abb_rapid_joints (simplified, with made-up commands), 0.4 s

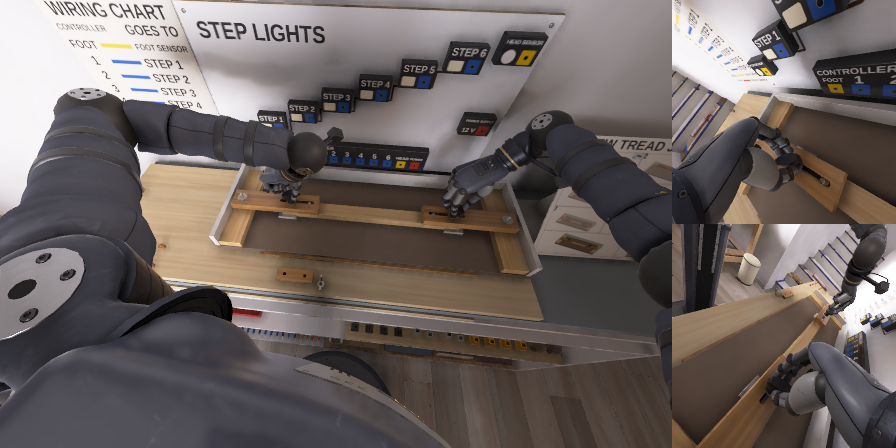R joints 78 15 -83 46 116 -89 -97, 589 -75 981, 0 0 -100, -59 81 1, 15, tips 15 30 125, 24 59 126, 6 60 126, -10 40 66, -22 39 59. L joints 83 58 -101 122 55 -107 140, 444 328 981, 0 0 -100, -25 -97 0, 17, tips 15 -31 125, 24 -61 126, 6 -65 126, -10 -41 66, -21 -39 60. Torso joints 770. Base. Head 26 56. Camera 114 32 1469, 50 25 -83, 44 -90 0
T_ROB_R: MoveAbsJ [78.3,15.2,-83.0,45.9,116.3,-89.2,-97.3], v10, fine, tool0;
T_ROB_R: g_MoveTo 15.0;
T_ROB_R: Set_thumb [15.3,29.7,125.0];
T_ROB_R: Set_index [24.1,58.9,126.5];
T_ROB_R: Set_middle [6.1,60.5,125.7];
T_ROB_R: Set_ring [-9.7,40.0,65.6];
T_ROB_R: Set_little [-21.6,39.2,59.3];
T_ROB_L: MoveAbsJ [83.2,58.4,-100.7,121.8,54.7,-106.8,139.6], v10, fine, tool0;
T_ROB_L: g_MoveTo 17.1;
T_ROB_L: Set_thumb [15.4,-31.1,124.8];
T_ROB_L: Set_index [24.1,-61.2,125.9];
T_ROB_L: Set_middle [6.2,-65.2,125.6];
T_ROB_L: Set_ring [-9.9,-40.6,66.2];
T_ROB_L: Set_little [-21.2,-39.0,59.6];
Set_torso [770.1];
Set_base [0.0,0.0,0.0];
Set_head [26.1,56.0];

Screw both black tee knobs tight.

T_ROB_R: MoveAbsJ [77.0,27.0,-84.0,66.1,113.1,-68.1,-67.2], v300, fine, tool0;
T_ROB_R: g_MoveTo 0.0;
T_ROB_R: Set_thumb [16.5,45.0,120.8];
T_ROB_R: Set_index [22.9,50.1,123.3];
T_ROB_R: Set_middle [6.1,54.3,122.6];
T_ROB_R: Set_ring [-9.7,39.9,62.7];
T_ROB_R: Set_little [-20.6,39.1,56.3];
T_ROB_L: MoveAbsJ [84.7,67.1,-104.2,129.5,42.3,-92.4,115.9], v100, fine, tool0;
T_ROB_L: g_MoveTo 0.0;
T_ROB_L: Set_thumb [15.6,-39.1,122.2];
T_ROB_L: Set_index [23.1,-54.0,124.0];
T_ROB_L: Set_middle [6.4,-59.5,123.6];
T_ROB_L: Set_ring [-9.9,-40.6,63.7];
T_ROB_L: Set_little [-20.7,-39.0,57.1];
Set_head [25.9,56.0];
